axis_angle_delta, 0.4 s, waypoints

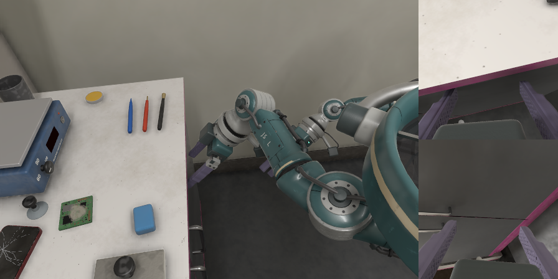R 461 68 595, 29 80 -52, 0 -55 -84, 80. L 564 249 708, 49 36 -79, 59 -80 0, 80. Camera 228 521 1238, 49 -49 -72, -76 -65 -7

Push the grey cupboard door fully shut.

right position: 0.2 0.2 0.1; rotation: 0.34 -0.78 0.52 0.1
left position: -0.6 -0.6 0.1; rotation: 0.31 -0.54 -0.78 0.5; gripper: 8.0
